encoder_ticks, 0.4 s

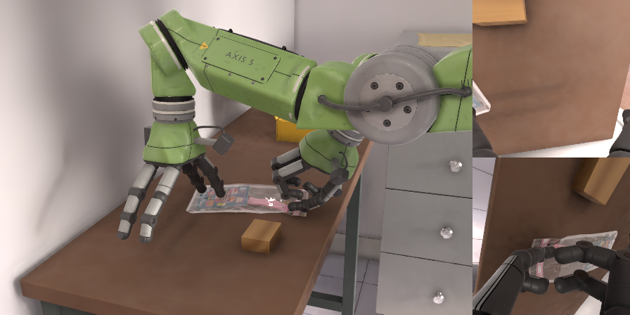R joints -37 4 53 49 18 -91 21, 582 131 796, 48 17 -86, 61 64 46, 0, tips 0 0 146, 18 11 108, -18 11 109, -18 -11 108. L joints 10 44 23 37 43 -133 -39, 653 328 829, -4 9 -100, -25 96 10, 126, tips 18 101 127, 18 -101 130, -18 -103 128, -18 100 130. Torso joints 611. Base. Camera 138 773 1175, 62 -70 -35, -76 -65 -3
1628,2090,2652,2605,2253,1008,2283,0,0,0,146,18,11,108,-18,11,109,-18,-11,108,2166,2545,2313,2469,2536,540,1607,126,18,101,127,18,-101,130,-18,-103,128,-18,100,130,611,0,0,2048

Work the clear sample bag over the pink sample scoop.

1632,2086,2653,2608,2255,1009,2279,0,0,0,146,18,12,109,-18,12,108,-18,-12,108,2166,2545,2313,2469,2536,540,1607,126,18,102,126,18,-103,128,-18,-103,129,-18,102,128,611,0,0,2048
